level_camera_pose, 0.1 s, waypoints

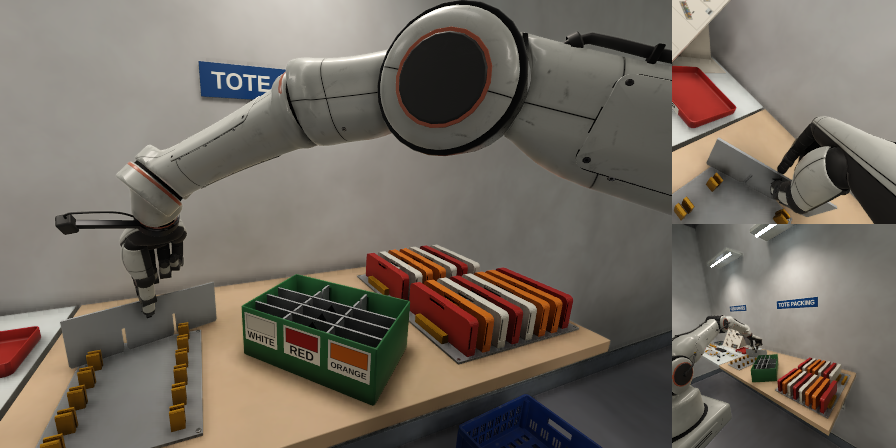R -362 307 589, -5 100 6, -59 -7 80, 4, tips 21 48 177, 23 84 178, 8 62 105, -14 57 94, -30 56 85. Base. Camera 395, 0 24 97, 100 -2 0
R410577397495600506441493580004t500500500i500500500m500500500r500500500l500500500 B500500500

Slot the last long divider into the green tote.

R409577397495600505441493580000t500506500i500495500l500500499
